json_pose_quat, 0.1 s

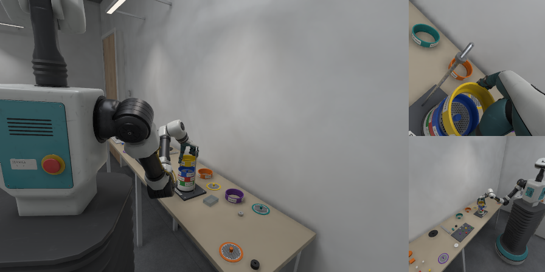R 502 -367 190, 0 0 -100, 65 -76 1, 96, tips 15 -13 123, 24 103 125, 6 100 126, -10 43 56, -22 42 51. Base. Camera -533 -301 609, 96 -14 -26, -12 -99 7
{"arm": {"position": [0.502, -0.367, 0.190], "rotation": [0.002, 0.939, 0.344, 0.002], "gripper": 0.096, "thumb": [0.015, -0.013, 0.123], "index": [0.024, 0.103, 0.125], "middle": [0.006, 0.100, 0.126], "ring": [-0.010, 0.043, 0.056], "little": [-0.022, 0.042, 0.051]}, "base": [0.000, 0.000, 0.000]}

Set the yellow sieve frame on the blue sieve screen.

{"arm": {"position": [0.502, -0.364, 0.174], "rotation": [0.001, 0.940, 0.340, 0.001], "gripper": 0.084, "thumb": [0.016, 0.014, 0.128], "index": [0.022, 0.090, 0.128], "middle": [0.007, 0.084, 0.126], "ring": [-0.010, 0.043, 0.055], "little": [-0.021, 0.041, 0.051]}}
